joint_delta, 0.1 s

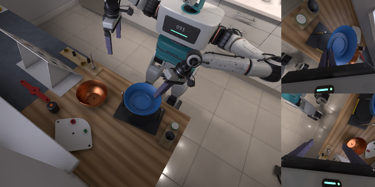R joints 135 57 -110 111 -61 100 -56, 380 -270 1049, 0 0 -100, 95 31 0, 128. L joints 114 41 -104 117 87 -61 -47, 488 74 968, 40 -29 -87, 70 -52 49, 4. Torso joints 298. Base. Camera 921 181 1647, -49 -22 -84, -53 84 8

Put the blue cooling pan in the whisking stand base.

R499501499501499499500500 L458497454518417549542496 T501
